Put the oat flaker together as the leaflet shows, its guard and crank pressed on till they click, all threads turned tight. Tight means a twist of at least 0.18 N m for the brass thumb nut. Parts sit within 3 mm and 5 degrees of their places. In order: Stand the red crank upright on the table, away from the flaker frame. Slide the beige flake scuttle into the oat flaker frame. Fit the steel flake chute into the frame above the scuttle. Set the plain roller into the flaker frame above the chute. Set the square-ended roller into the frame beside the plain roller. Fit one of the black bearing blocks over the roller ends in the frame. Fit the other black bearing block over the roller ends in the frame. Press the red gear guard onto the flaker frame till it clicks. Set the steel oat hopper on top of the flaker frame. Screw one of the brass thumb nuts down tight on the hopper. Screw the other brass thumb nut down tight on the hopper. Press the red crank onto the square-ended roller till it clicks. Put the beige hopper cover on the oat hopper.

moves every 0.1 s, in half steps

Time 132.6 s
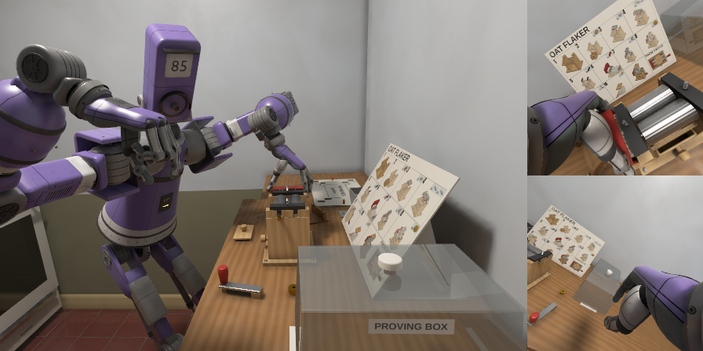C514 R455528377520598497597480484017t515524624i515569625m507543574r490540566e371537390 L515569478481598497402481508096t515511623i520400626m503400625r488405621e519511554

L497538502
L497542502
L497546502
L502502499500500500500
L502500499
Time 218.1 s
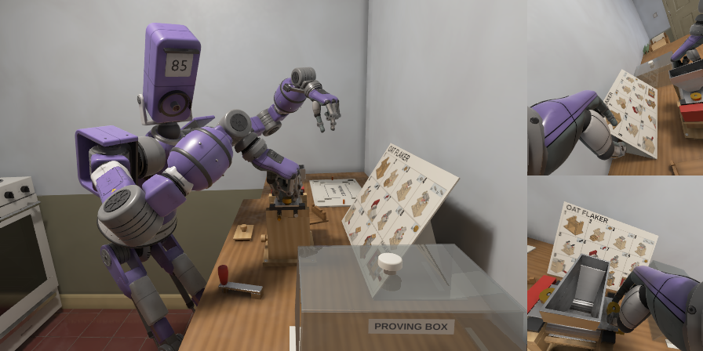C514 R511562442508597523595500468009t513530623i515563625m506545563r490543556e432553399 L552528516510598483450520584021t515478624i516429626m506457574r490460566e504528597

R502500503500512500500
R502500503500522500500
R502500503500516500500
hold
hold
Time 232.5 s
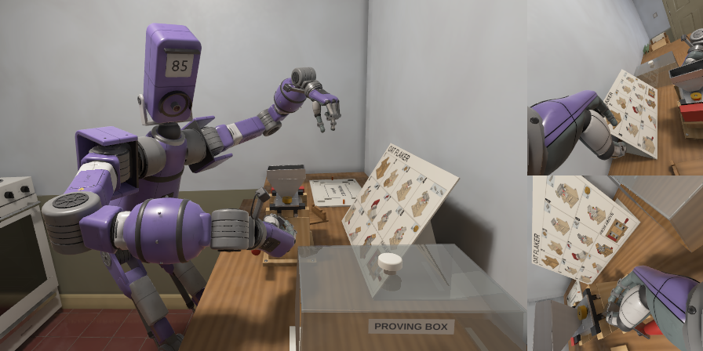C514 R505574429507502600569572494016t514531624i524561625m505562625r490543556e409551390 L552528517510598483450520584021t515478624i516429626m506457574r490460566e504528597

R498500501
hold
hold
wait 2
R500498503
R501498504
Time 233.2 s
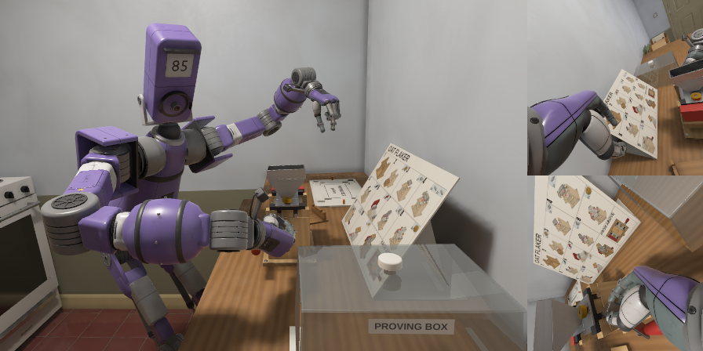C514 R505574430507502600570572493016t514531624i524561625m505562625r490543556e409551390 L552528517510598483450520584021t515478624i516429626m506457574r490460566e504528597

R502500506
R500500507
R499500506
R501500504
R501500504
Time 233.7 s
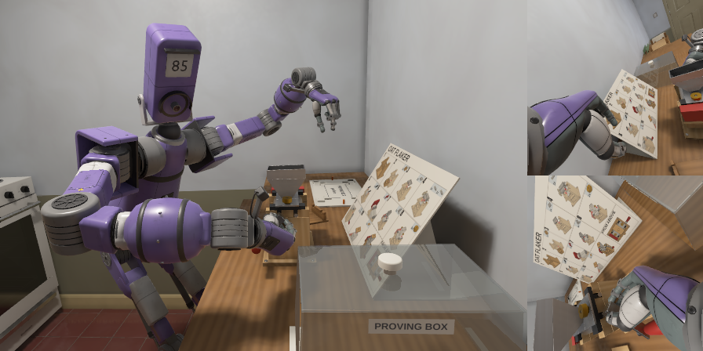C514 R505574431507502600570572494016t514531624i524561625m505562625r490543556e409551389 L552528517510598483450520584021t515478624i516429626m506457574r490460566e504528597

R501500504
hold
hold
Rt504529489i497486495m500484492
Rt501510498i499495499m500494498
Rt500499500i501500500m500501500
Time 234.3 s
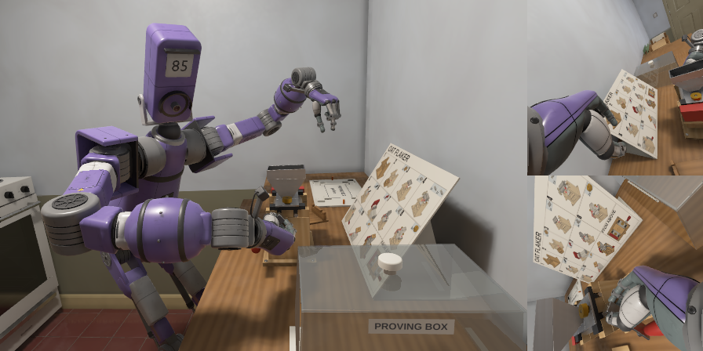C514 R505574432507502600569572493017t514530624i523562625m505562625r490543556e409551390 L552528517510598483450520584021t515478624i516429626m506457574r490460566e504528597

Ri501501500
Rt501499500i500502500m500501500
Rt501499500i500503500m500501500
Rt501494500i500506500m500505500r500499501
Rt501492499i500507500m500508499r500499505
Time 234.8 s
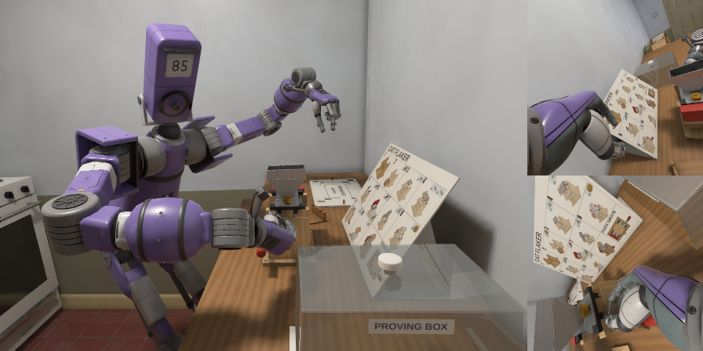C514 R505574432507502600570572493025t514526624i524566625m505567626r490543556e409551390 L552528517510598483450520584021t515478624i516429626m506457574r490460566e504528597

Rt501495500m501508499r500497506
Rm501505499r500498506
R499500498t500501500m501503500r500499505
R499500484t500501500m501498500
R497500468m500497501r500500502
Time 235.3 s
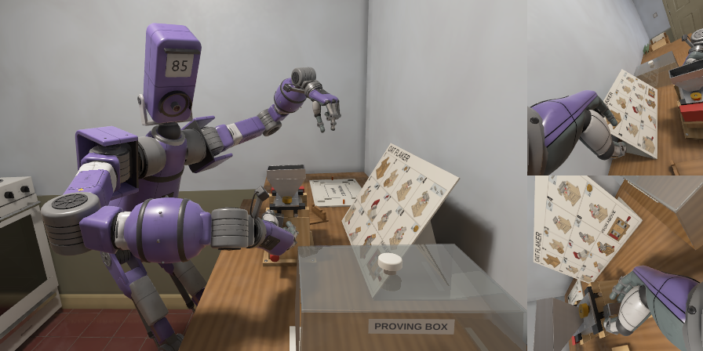C514 R505574430507502600569572493036t515522624i524571625m506575625r490540565e409551390 L552528517510598483450520584021t515478624i516429626m506457574r490460566e504528597

R496500463503502498500
R497500471
R497500482502502499500m500499500
hold
hold
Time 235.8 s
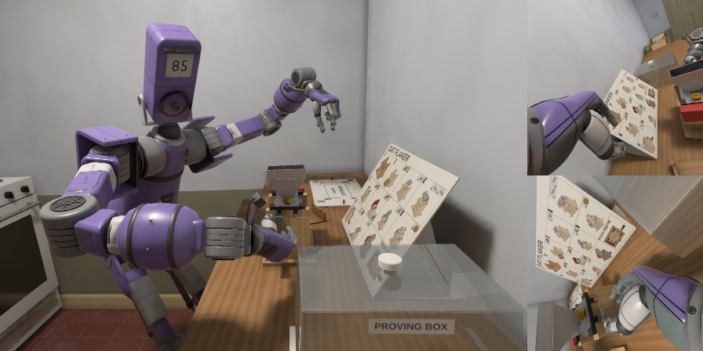C514 R504574424509500600570571494034t515522624i524571625m506572625r490540566e408552389 L552528517510598483450520584021t515478624i516429626m506457574r490460566e504528597

hold
Rt500502500i500498500m500497500
Rt500505500i500496500m500495500
Ri500496500m500495500
Rt500504500i500496500m500495500
Rt500504500i500496500m500495500
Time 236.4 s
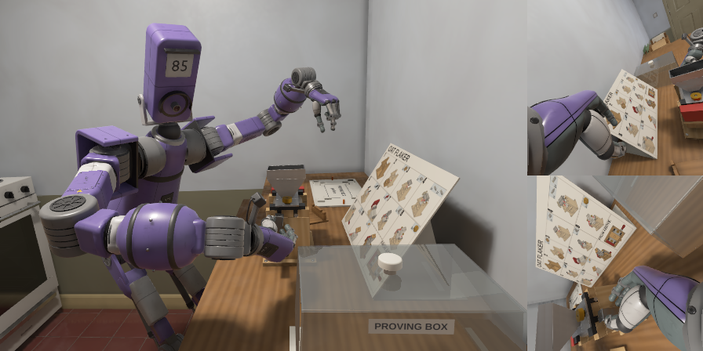C514 R504574424509500600570571494023t515527624i524566625m506565625r490540566e408552390 L552528517510598483450520584021t515478624i516429626m506457574r490460566e504528597

Rt500504500i500496500m500495500
Rt500504500i500496500m500495500
Rt500504500i500496500m500495500
Rt500504500i500496500m500494500
Rt500504500i500495500m500494500
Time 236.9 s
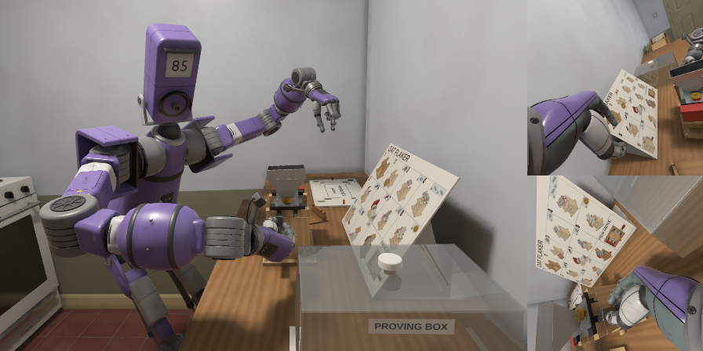C514 R504574424509500600570571494009t515534624i524559625m506556626r490540566e408552390 L552528517510598483450520584021t515478624i516429626m506457574r490460566e504528597

Rt500504500i500495500m500494500
Rt500504500i500495500m500495500
Rt500504500i500495500
Rt500504500i500495500
R501500502t500505500
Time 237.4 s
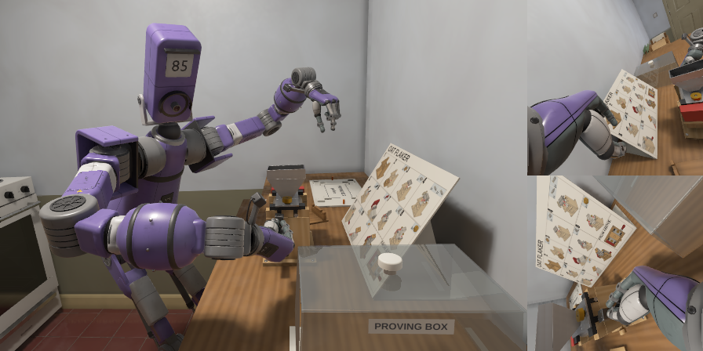C514 R504574424509500600570571494000t515539624i524552626m506550626r490540566e408552390 L552528517510598483450520584021t515478624i516429626m506457574r490460566e504528597

R501500509502500499500t500502500i499499500
R503500518t501514495i498493497m499493496r500500499
R502500513t503529485i496485493m498486491r500500497
Rt505537478i494481490m498482488
Rt503527486i494487494m498487492r500500497
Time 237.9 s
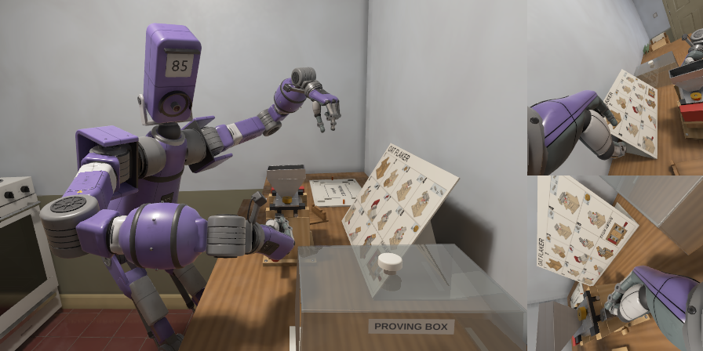C514 R505574427509500600571571494000t516548622i525547624m506548624r490540563e408553390 L552528517510598483450520584021t515478624i516429626m506457574r490460566e504528597

Rt501516492i495493497m498492495r500500497
R500500500t501507496i498496498m499496498r500500497
R501500504t500498500i499499500m500501501r500501497
R501500509t500496500i499500500m501502501r500501497
R501500512i499500500r500501498
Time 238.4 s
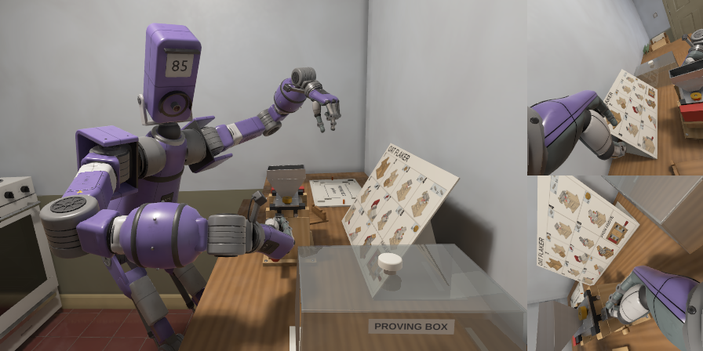C514 R505574428508500600571571494000t515544622i524550625m505549625r490541558e408553390 L552528517510598483450520584021t515478624i516429626m506457574r490460566e504528597

R501500512r500501500
R502500510m500501501r500500501
R501500512r500500502
R501500516t500499500i501500500
R499500520
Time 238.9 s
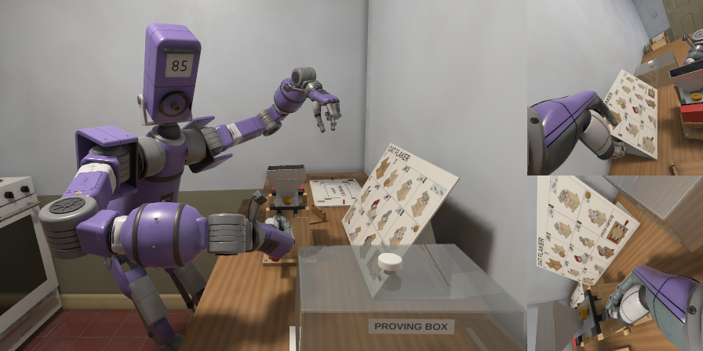C514 R505574429510500600570571493000t515543622i524548625m505548625r490542560e408553390 L552528516510598483450520584021t515478624i516429626m506457574r490460566e504528597

R500500524i501501501r500500501
R501498529
R501498533i501503501
R501498536m500503501e506494501
R500498539
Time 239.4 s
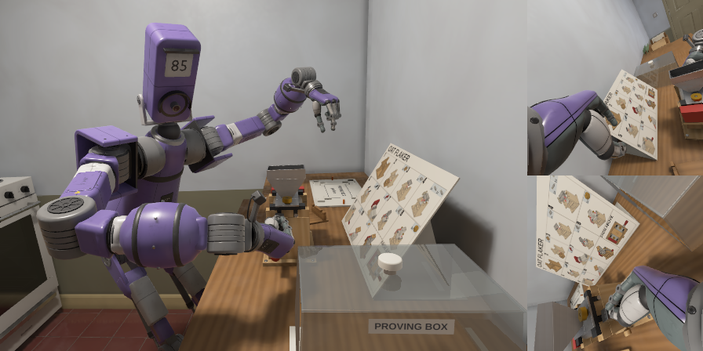C514 R505574429511500599570571492000t515542622i524547624m505548624r490542560e407552389 L552528516510598483450520584021t515478624i516429626m506457574r490460566e504528597

R501496543t500500499
Rm499503502
Ri502505502
R499496540
R498496536t499500500
R499496530
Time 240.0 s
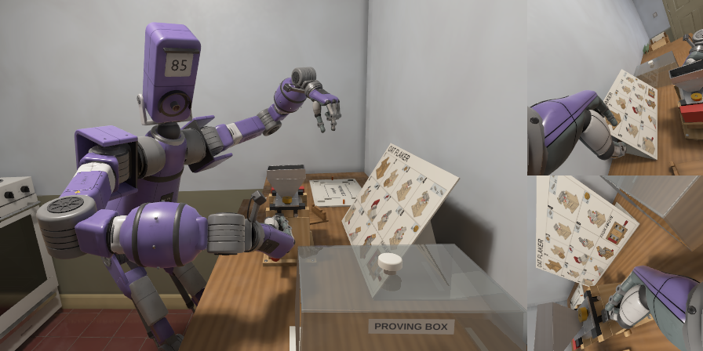C514 R506574429511500599570571492000t514541621i524546624m504548624r490542560e407552389 L552528516510598483450520584021t515478624i516429626m506457574r490460566e504528597

R498496526
R498496521
R499496516
R499498513m500502501
R499498508
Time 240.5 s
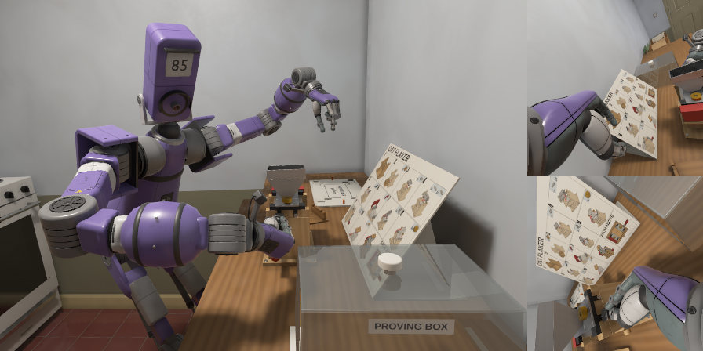C514 R505574429510500600570571493000t514541621i524548625m504549625r490542560e408552390 L552528516510598483450520584021t515478624i516429626m506457574r490460566e504528597

R500498503
R499498498
R500500493t501507498i500500499m500497499
R500500490t503526487i496489494m499487492
Rt506540473i493479488m498479485r500500499
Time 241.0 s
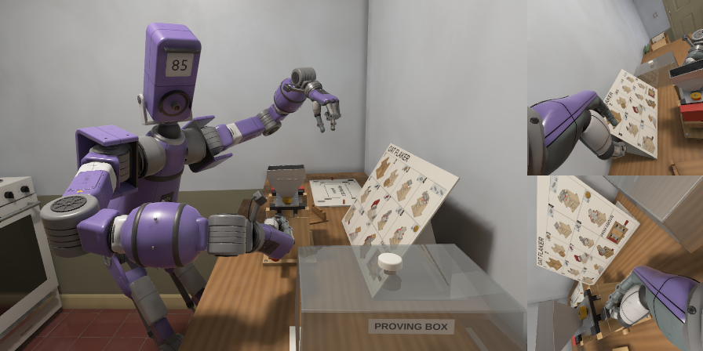C514 R505574428508500600571571494000t515545620i525548624m507550625r490542560e408553390 L552528517510598483450520584021t515478624i516429626m506457574r490460566e504528597

Rt504533478i494484491m496482488r500501497
Rt502525484i496489494m494487491
Rt502517489i499492496m496491495r500501497
Rt502512492i503492497m495493496
Rt503503496i505498499m498501499r500499501
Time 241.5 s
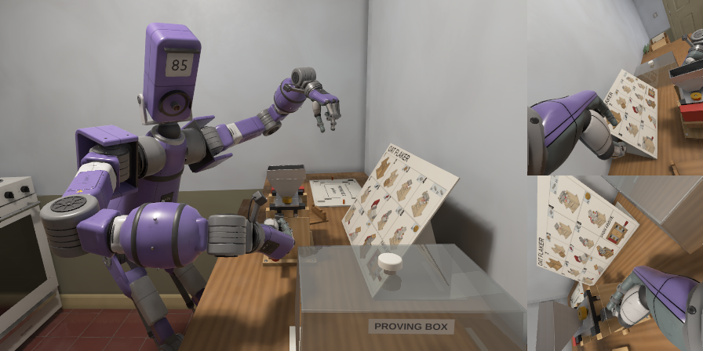C514 R505574428509500600571571494000t513548618i524547624m502549624r490543556e408552390 L552528517510598483450520584021t515478624i516429626m506457574r490460566e504528597

Rt500481503i503517504m502515503r500498506
Rt499468505i502524504m502524503r500498507
Rt499471505i502524502m501523502r500498507
Rt500485502i500513499m501513500r500500504
Rt501496501i499506499m501504500r500500502
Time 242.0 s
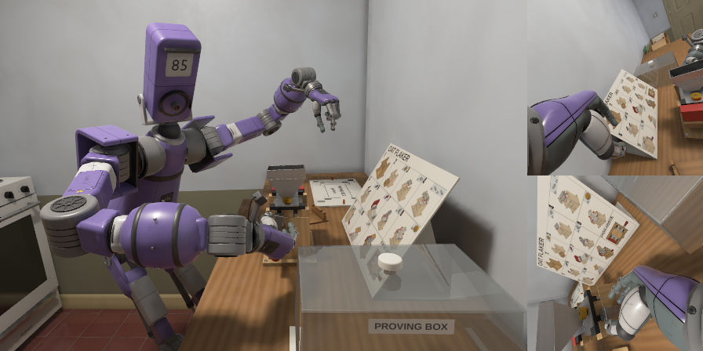C514 R505574428509500600571571494041t513518622i527574627m504575627r490540565e408552390 L552528517510598483450520584021t515478624i516429626m506457574r490460566e504528597

Rt501500501i498501499
Rt501501501m501499499
hold
Rt500501501i499499500
R499502508
R499502516t500501501
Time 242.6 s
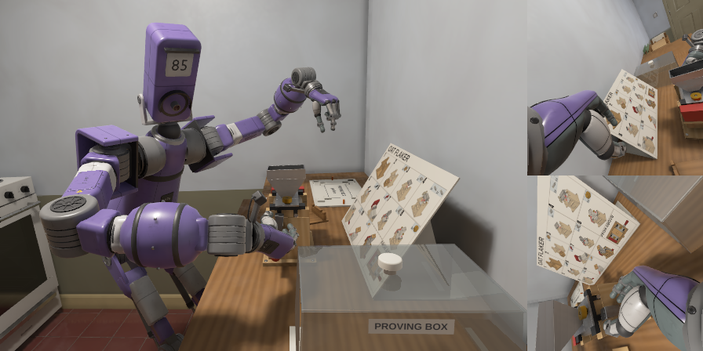C514 R505574429509500600571571494041t514519624i524574626m506574626r490540566e408553390 L552528517510598483450520584021t515478624i516429626m506457574r490460566e504528597

R500502517498500501500m500499500
R500500517t501502500i500499499
Rm501499500
R501500504
hold
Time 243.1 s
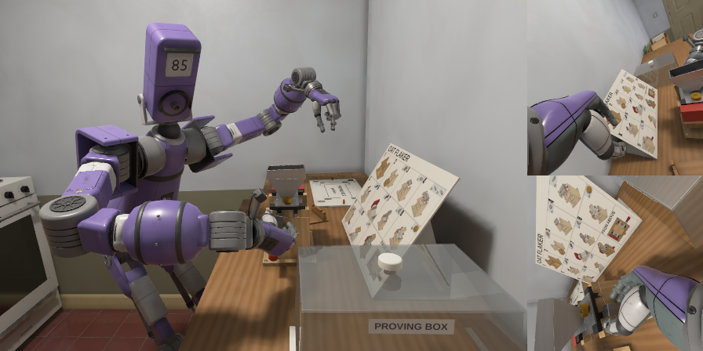C514 R505574431509500600570571494038t515520624i524573625m507574626r490540566e408552390 L552528517510598483450520584021t515478624i516429626m506457574r490460566e504528597

hold
Rt500504500i500496500m500494499
hold
Rt500504500i500496500m500500499
Rt500504500i500496500m500502500
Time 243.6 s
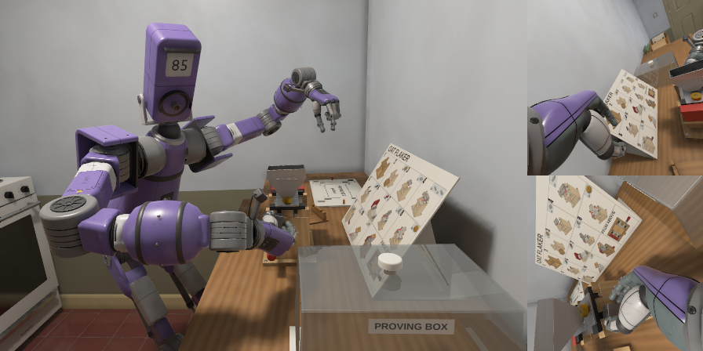C514 R505574431509500600570571494031t515524624i524568625m507572625r490540566e408552390 L552528517510598483450520584021t515478624i516429626m506457574r490460566e504528597

Rt500504500i500496500
Rt500499500i500496500
Ri500496500
Ri500496500
Ri500496500
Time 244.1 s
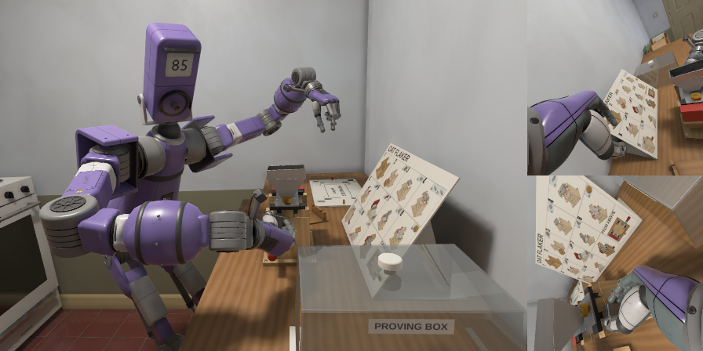C514 R505574431509500600570571494028t515524624i524562625m507573625r490540566e408552390 L552528517510598483450520584021t515478624i516429626m506457574r490460566e504528597

Ri500496500
Ri500495500
Rt501507499i499498499m499497499
Rt501517496i498493497m499492498r500500497
Ri498494497
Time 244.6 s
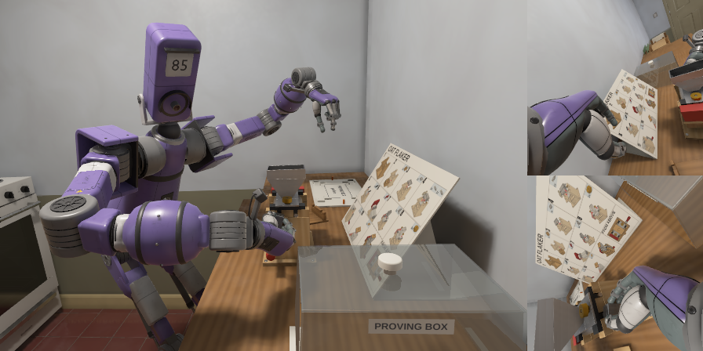C514 R505574431509500600570571494022t515528624i524560625m506570625r490540564e408552390 L552528517510598483450520584021t515478624i516429626m506457574r490460566e504528597

Rt501516496i498491497m500493498r500500497
Rt502518494i498489496m500492497r500500497
Rt502519494i498488496m500492497
Rt502521493i498486495m500490497r500500497
Rr500501497
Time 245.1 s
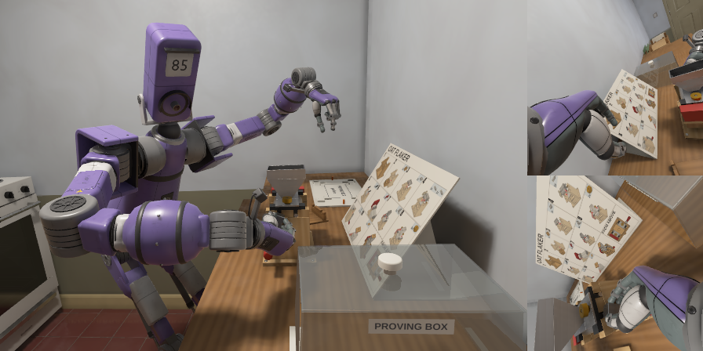C514 R505574431509500600570571494020t515529624i524560625m507568624r490540560e408552390 L552528517510598483450520584021t515478624i516429626m506457574r490460566e504528597

R498500497
R499500496
R499500496t501521493m499492497r500501498
R499500496
hold
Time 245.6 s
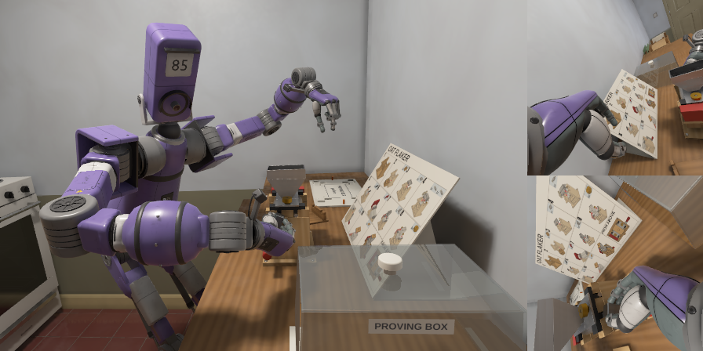C514 R505574431508500600570571494019t514529624i524559625m506567624r490542556e408553390 L552528517510598483450520584021t515478624i516429626m506457574r490460566e504528597

Rt502524492i497485495m500491497r500501499
Rt503527490i497483494m500489496
Rt504530488i497482493m499488496
Rm499488495
Rt504532487i496480492m499486495
Rt503525492i497483494m500490497
Rt503525491i498482493
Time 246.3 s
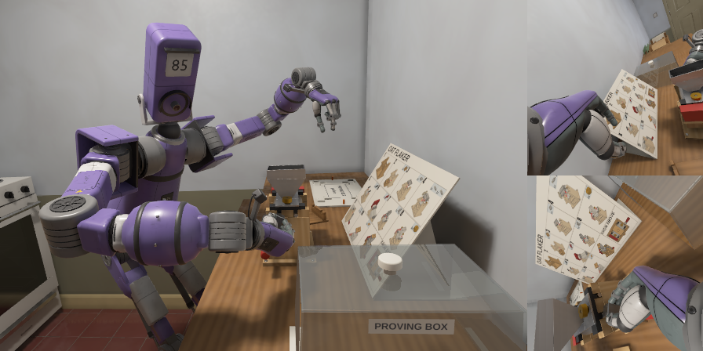C514 R505574431509500600570571494018t514530624i522560626m506566625r490543556e408553390 L552528517510598483450520584021t515478624i516429626m506457574r490460566e504528597

Rt503523492i499483493m500492497
Ri497485494
Rt503523492
Rm499491497
hold
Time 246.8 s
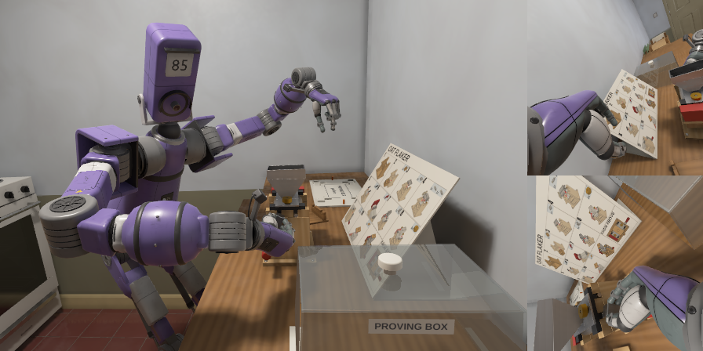C514 R505574431509500600570571494018t514529624i524559626m507567625r490543556e408553390 L552528517510598483450520584021t515478624i516429626m506457574r490460566e504528597

R500500500500500493500
R500500503499500481500
R500500503499500474500
R500500503499498474500
R500500503499498474500t504526490i497483493m499490496
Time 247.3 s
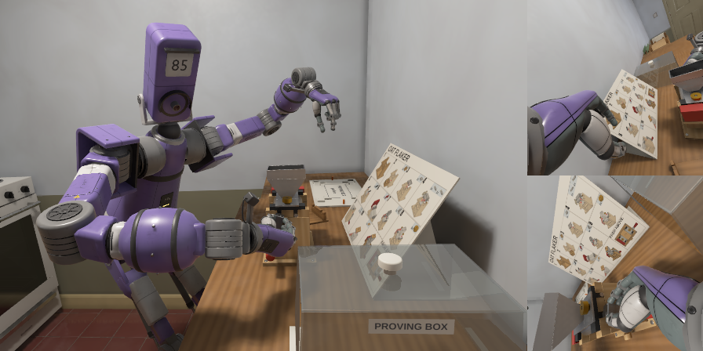C514 R505574431508500600581559493018t514530624i524559626m506566625r490543556e406556390 L552528516510598483450520584021t515478624i516429626m506457574r490460566e504528597

R501500502498500472500t504524492m499491497
R500500500498500472500t504528490i497482493m499489496e489536508
R500500500498500472500t503525491i497483494m500491497e491544511
R500500500499500481500t503523492i497485494m500492497
Ri496485494
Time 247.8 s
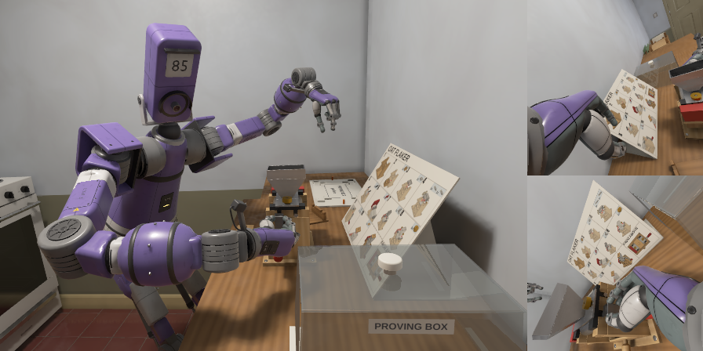C514 R505574431508500600592538492018t515529624i525559626m506566625r490543556e404565392 L552528517510598483450520584021t515478624i516429626m506457574r490460566e504528597

R500500500500500497500
hold
Rt503522492
Rt501511497i498493498m500496499
Rt500499500i501500500m500501500
Ri500501500
Rt500499500i500502500m500502500
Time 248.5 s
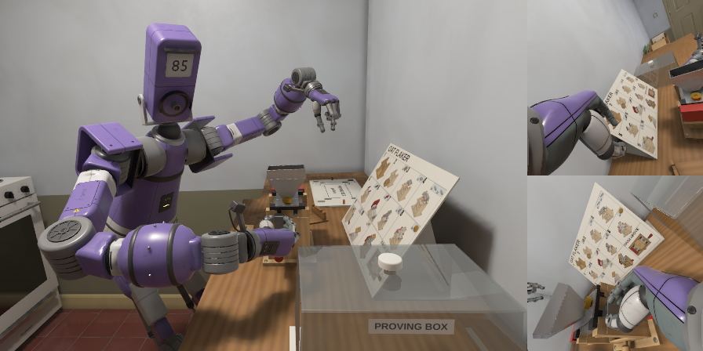C514 R505574431508500600592537492023t514527624i525561626m506568625r490543556e404565392 L552528517510598483450520584021t515478624i516429626m506457574r490460566e504528597

Rt500499500m500502500
Rt500497500i500503500m500503500
Rt500492500i500512499m500508500r500498504
Ri499513499r500499505
Rt501496500m500504500r500500506
Ri499503500m500499500r500499506
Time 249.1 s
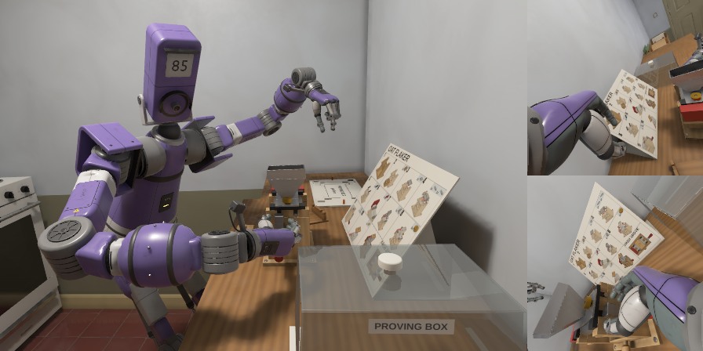C514 R505574431508500600592537492041t514520624i524574625m506576625r490542561e404565392 L552528517510598483450520584021t515478624i516429626m506457574r490460566e504528597

hold
Rr500499503
R500500493
R498500480
R496500463
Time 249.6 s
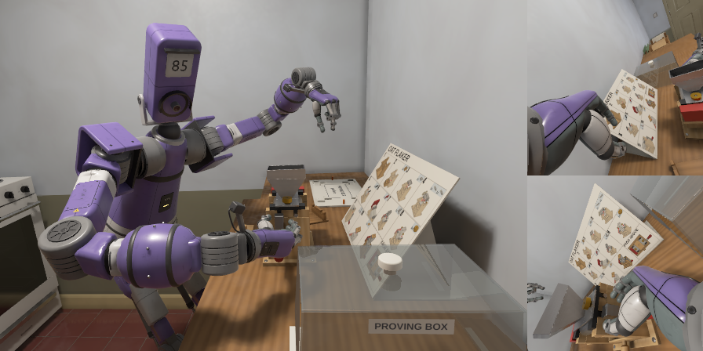C514 R505574429508500600592537492040t515519624i523574625m506574625r490540566e404565392 L552528517510598483450520584021t515478624i516429626m506457574r490460566e504528597

R496500452
R496500449
R498500455e509508506
R498500470e509510506
Re504506502
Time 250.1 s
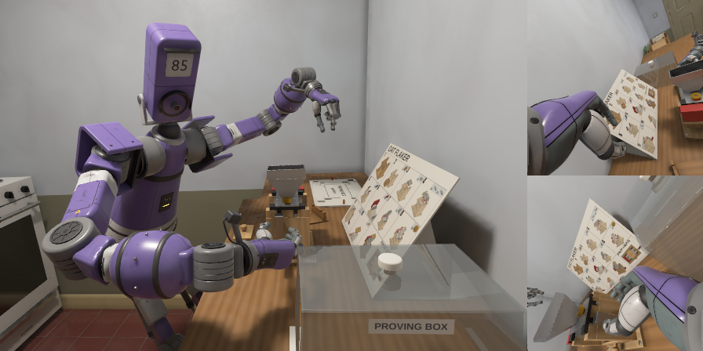C514 R504574418508500600592537492040t515519624i523574625m506574625r490540566e405566393 L552528517510598483450520584021t515478624i516429626m506457574r490460566e504528597

hold
hold
R498496497497500500500 L496502498500502500500i499500500
R484482484484500499500 L479516491501514502500t500502500i499498500
R468464471468498496500 L459534483504528502500
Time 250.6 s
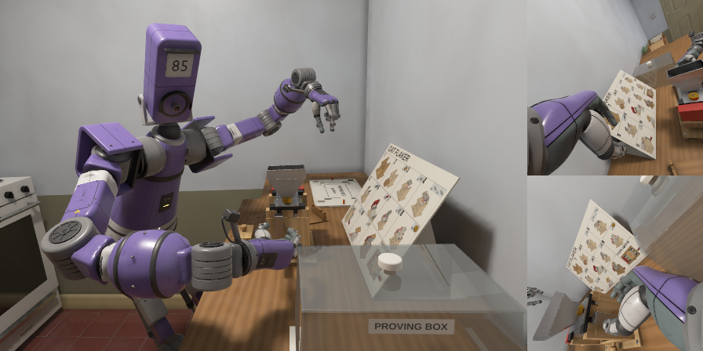C514 R503573416508504600593537491040t515519624i523574625m506574625r490540566e404565392 L550529516509598483453520586021t515478624i515428626m506457574r490460566e504529597

R451444458452496494500 L436552474504542502500t500501500
R441434451441496492500 L421562467507552503500
R435426445434496490500 L412568464507558503500
R431424443433496491500 L408570462507560503500
R431424443432496489500 L408572462507560503500
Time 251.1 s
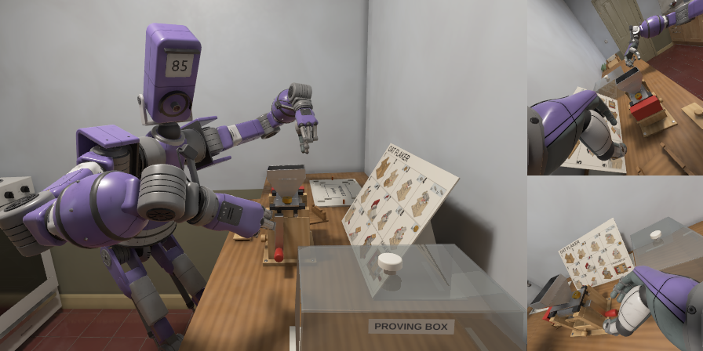C514 R487557402508554584595521478040t515519624i523574625m506574625r490540566e391548387 L529546507501599486497514599023t515480624i515427626m506457574r490460566e503532598

R429424444432494489500e450440498 L408574462507560500500
R432428448432494489500 L408572462507560500500
R429428447430494488500 L406574461507562500500
R433432449433496488500 L408572462506560498500e536502453
R438436453439496489500 L408570462505560497500e541500444
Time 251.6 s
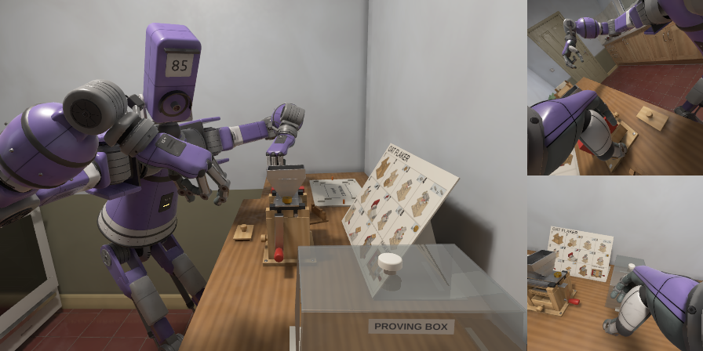C514 R468539386513593535597495476040t515519624i523574625m506574625r490540566e377536388 L504565497496600494551507586023t515480624i515427626m506457574r490460566e510534590

R445444460446496489500 L409570464505558497500e543500433
R451456466455496492500 L414568465505554497500
R462466473465496492500 L425558470505548497500
R475476481477498494500 L436548474502542496500
R488486489486500498500 L450536481500532497500
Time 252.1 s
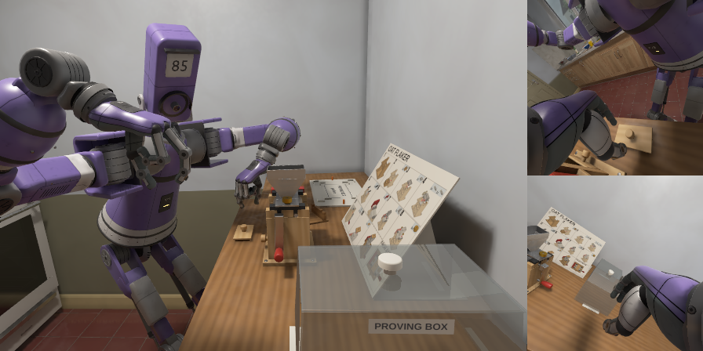C514 R457529376520598499597480484040t515519624i523574625m506574625r490540566e368533391 L483582489499600500585501553023t515480624i515427626m506457574r490460566e520535571

R496494498 L466526487502522499500
L483514493500512500500
hold
L500500500
hold
